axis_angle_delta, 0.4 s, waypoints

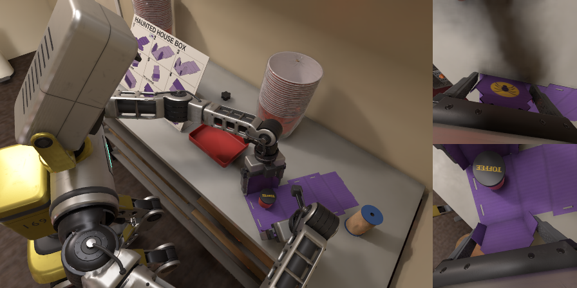R 496 -288 31, 3 24 -97, 99 -12 0, 110. L 515 -135 32, -2 -24 -97, 99 -12 0, 110. Base. Camera 187 -409 716, 30 55 -78, 91 -40 6

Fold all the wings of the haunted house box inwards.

right position: 0.3 1.6 0.5; rotation: 0.99 -0.14 0.00 8.0; gripper: 6.6
left position: -0.3 -1.6 0.5; rotation: -0.99 0.13 0.00 7.8; gripper: 6.6
base: 0.0 0.0 0.0
